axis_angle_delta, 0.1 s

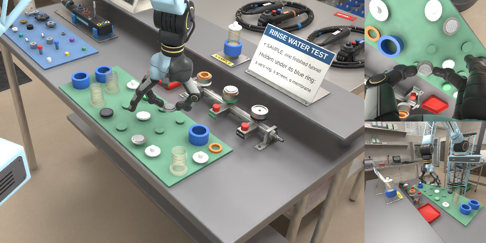R 658 -168 928, 0 3 -100, -23 97 2, 33, tips 0 -30 158, 30 101 173, 0 27 160, -30 104 172. Camera -231 -595 1626, 73 32 -60, 42 -91 4

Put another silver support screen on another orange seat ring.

position: 5.3 -0.6 2.3; rotation: 0.43 0.75 -0.50 0.1; gripper: 1.8; thumb: 0.0 0.4 -0.2; index: 0.0 -0.1 0.0; middle: 0.0 -0.6 -0.2; ring: 0.0 -0.4 0.2
